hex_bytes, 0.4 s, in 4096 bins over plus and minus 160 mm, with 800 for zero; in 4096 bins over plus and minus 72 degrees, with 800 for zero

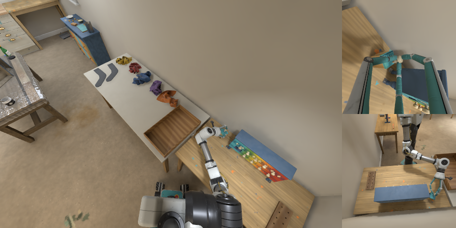R 485 1103 544, 75 55 35, 65 -53 -55, 14, tips 0 -12 199, 13 7 199, -12 7 198. Base. Camera 2042, 0 84 55, 100 0 0

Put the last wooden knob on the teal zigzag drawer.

7C67CF86F7FA807839FFF8007D780C8198038007D3819813800800800
